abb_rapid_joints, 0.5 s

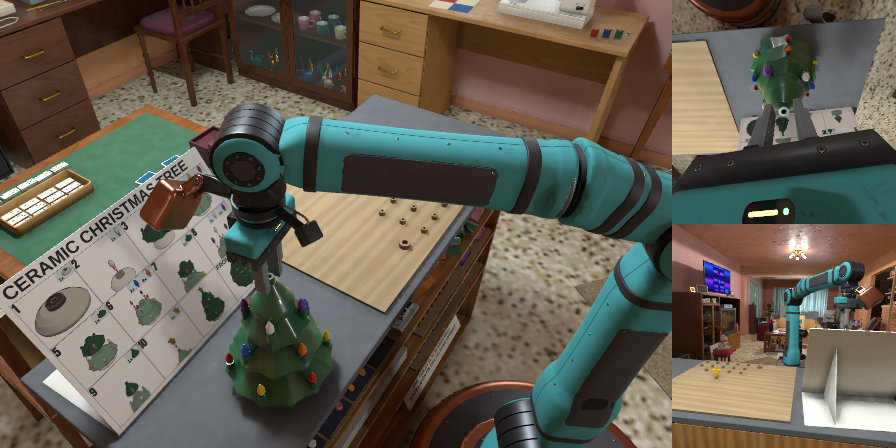R joints -20 -9 95 0 94 20, 528 169 247, 0 1 -100, 0 100 1, 27. Camera 227 590 812, 31 -67 -67, -91 -41 -1
MoveAbsJ [-19.7,-9.1,94.5,0.3,94.4,19.6], vmax, fine, tool0;
g_MoveTo 26.5;

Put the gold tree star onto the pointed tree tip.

MoveAbsJ [-19.8,-8.8,92.7,0.2,96.1,19.7], vmax, fine, tool0;
